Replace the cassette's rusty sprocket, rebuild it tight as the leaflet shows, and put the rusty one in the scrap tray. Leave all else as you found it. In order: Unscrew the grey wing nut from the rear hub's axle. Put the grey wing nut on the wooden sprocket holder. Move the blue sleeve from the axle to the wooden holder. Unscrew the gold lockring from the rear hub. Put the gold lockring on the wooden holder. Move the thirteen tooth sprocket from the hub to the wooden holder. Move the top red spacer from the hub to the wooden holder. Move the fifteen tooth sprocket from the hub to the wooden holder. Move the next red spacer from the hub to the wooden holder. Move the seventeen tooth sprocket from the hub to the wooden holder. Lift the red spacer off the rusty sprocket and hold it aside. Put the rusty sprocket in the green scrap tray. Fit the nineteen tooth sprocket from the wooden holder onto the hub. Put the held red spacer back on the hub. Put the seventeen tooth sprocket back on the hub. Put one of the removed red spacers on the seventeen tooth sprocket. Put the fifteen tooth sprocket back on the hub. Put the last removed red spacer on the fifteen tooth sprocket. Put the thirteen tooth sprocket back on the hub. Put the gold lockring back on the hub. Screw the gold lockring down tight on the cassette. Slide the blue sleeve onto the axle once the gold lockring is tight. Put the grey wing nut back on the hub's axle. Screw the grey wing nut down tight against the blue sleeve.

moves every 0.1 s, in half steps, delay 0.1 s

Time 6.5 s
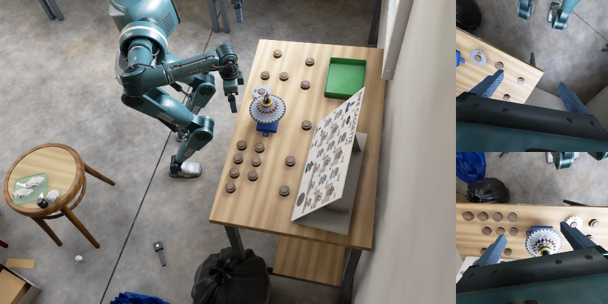C557 R462819509501600500499500600110e389763490 L468808610500600500499500600110e453781678

hold
B501499499
B503496498
B505491495
B508487493
B510483490
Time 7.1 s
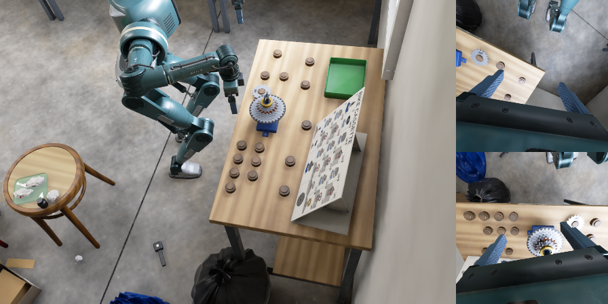C557 R462819507501600500499500600110e389763488 L469808608500600500500500600110e454781676

B513479488
B515475486
B517472484
B518470483
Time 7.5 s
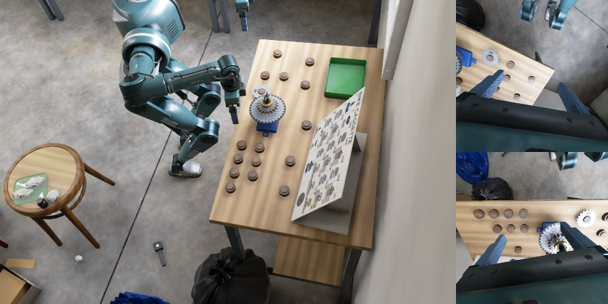C557 R463819495501600500503500600110e390763478 L474808595500600500504500600110e462781664

B519467482
B520465480
B522464479
B523463479
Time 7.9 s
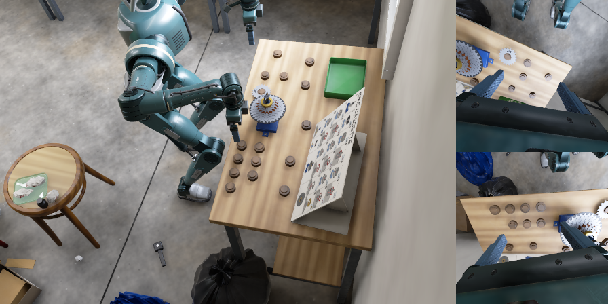C557 R465819475501600500509500600110e391763462 L481808575500600500509500600110e473781644

B523462479
B522462478
B522463478
B521464479
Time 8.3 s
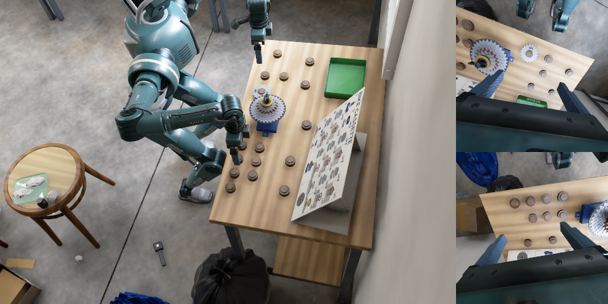C557 R465819452501600500515500599110e390763444 L489808550500600500516500599110e484781620

B521465481
B520466482
B519469482
B517472484
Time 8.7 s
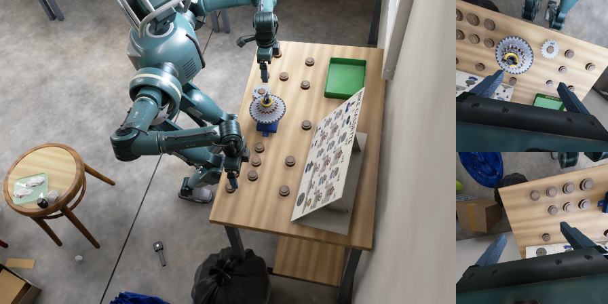C557 R464819431501600500521500598110e389763428 L493808528500600500522500598110e494781597

B515475486
B513479488
B510483490
B508486492
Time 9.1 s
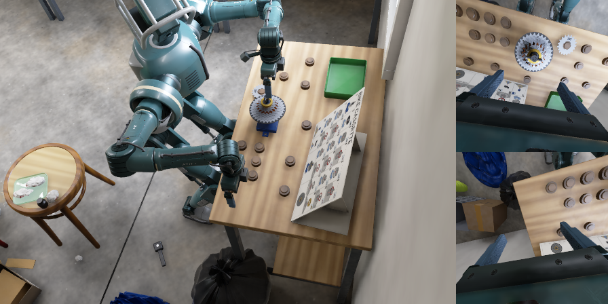C557 R463819415501600500525500597110e388763416 L496808511500600501526499597110e499781580

B506490494
B503495497
hold
hold
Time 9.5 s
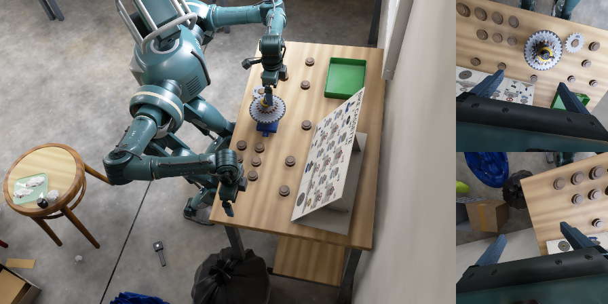C557 R462820409500600500527500596110e387763411 L497808504500600501528499596110e501781573

hold
hold
hold
L501500498
L505500497497502498500
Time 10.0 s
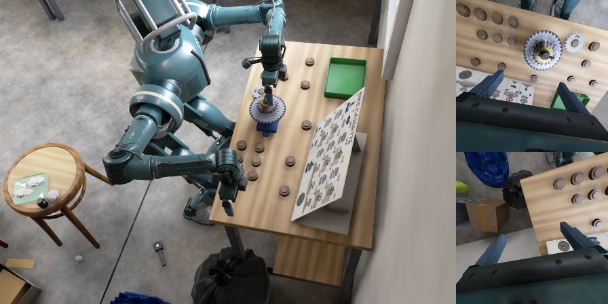C557 R462819409500600500527500596110e387763411 L497808504500600500528500596110e501781574

L510500490494506495500
L517500485490508490500
L523500480488512486500e501496508
L530498475484516482500e502492514
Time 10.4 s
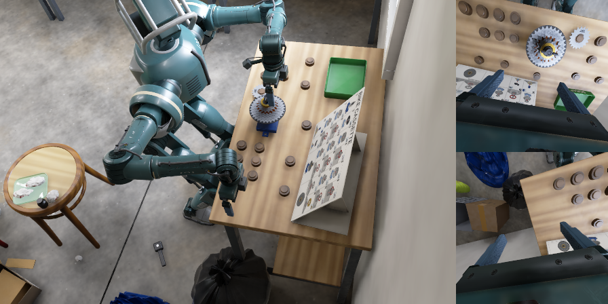C557 R462819409500600500527500596110e387763411 L499808502504600496532503595110e502781574

L535496472482520478500e502492514
L542492467480524474500e502494517
L545484462479528468500e501490518
L551476461478532460500e501488521
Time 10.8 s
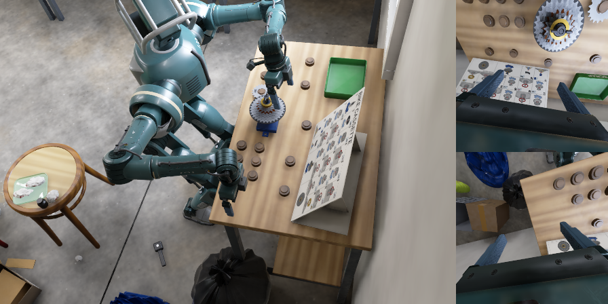C557 R462819409500600500527500596110e387763411 L507808496518597481546509588110e502780577

L554470458479536455500e501490524
L555460457481542449500e501490524
L554450458483546441500e500488526
L546438458487548433500e499486530
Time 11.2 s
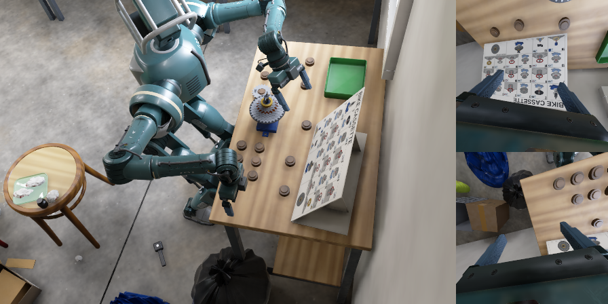C557 R462819409501600500527500596110e387763411 L518801487539582459571501571110e502777581

L537430460490552426500e499488530
L525422461495554417500e500490533
L512416466498556409500e500492533
L492416468503556406500e498490534
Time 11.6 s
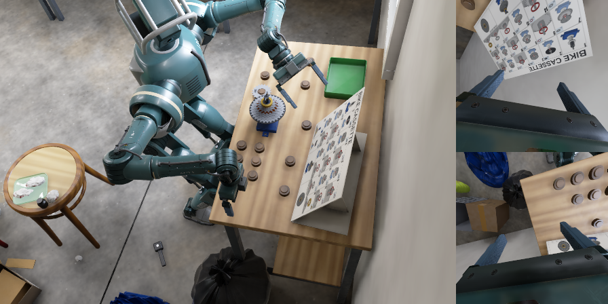C557 R462819409500600500527500596110e387763411 L526786477555551434583461540110e502774587

L473418473507556398500e495486535
L455422480508556394500
L437430489507552391500
L423438500506550390500
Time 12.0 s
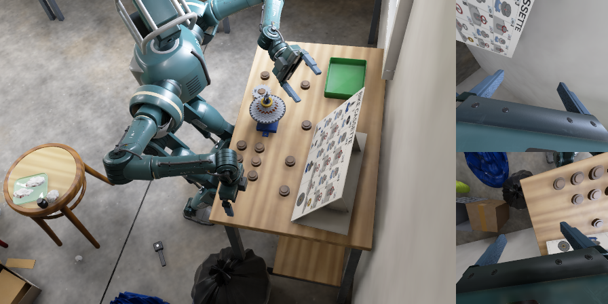C557 R462819409500600500527500596110e387763411 L521769472546513412542410508110e501771594

L412448512505550391500
L406458522503548393500
L403476533502546394500
L401494544502546394500
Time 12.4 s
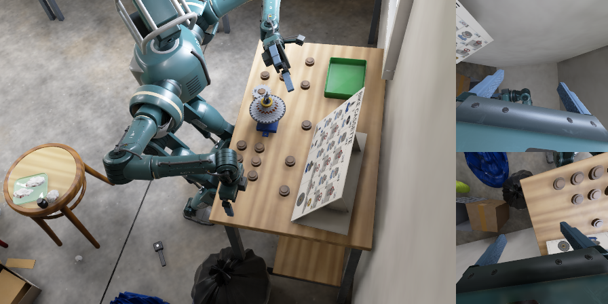C557 R462819409501600500527500596110e387763411 L503757474510492401462408504110e499769603

L407514553502546394500
L413532561504546396500e488498541
L425550568506546400500e486494540
L440564575506548403500e485494539
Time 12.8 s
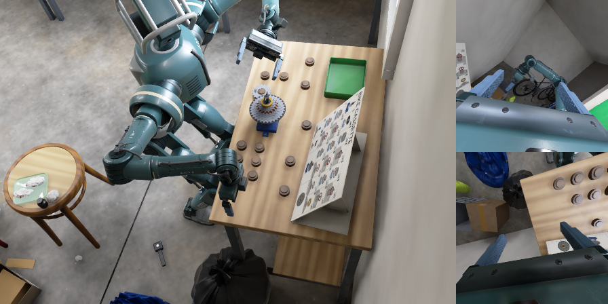C557 R462819409500600500527500596110e387763411 L482760485471501404412461527110e497768613

L457576580509546408500e484498536
L474582584514546412500
L490584589516546416500
L506582592518544422500
